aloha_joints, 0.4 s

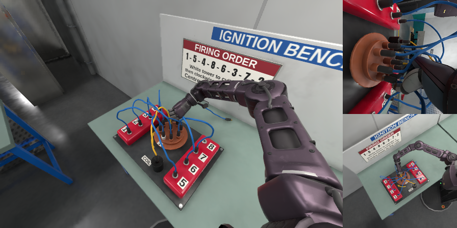R joints 91 35 -124 60 -9 67 12, 562 -116 954, 43 56 -71, -80 60 0, 8, tips 13 25 105, 13 53 106, 6 37 62, -8 34 55, -18 32 50. Torso joints 701. Base. Camera 131 -20 1424, 68 -15 -72, -22 -98 0
[1.593, 0.613, -2.156, 1.049, -0.165, 1.164, 0.216, 0.10, 0.013, 0.025, 0.105, 0.013, 0.053, 0.106, 0.006, 0.037, 0.062, -0.008, 0.034, 0.055, -0.018, 0.032, 0.050, 0.701, 0.000, 0.000, 0.000]

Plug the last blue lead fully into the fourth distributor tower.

[1.594, 0.609, -2.153, 1.037, -0.164, 1.173, 0.218, 0.00, 0.013, 0.031, 0.105, 0.014, 0.047, 0.106, 0.006, 0.037, 0.061, -0.008, 0.034, 0.055, -0.018, 0.032, 0.050, 0.701, 0.000, 0.000, 0.000]
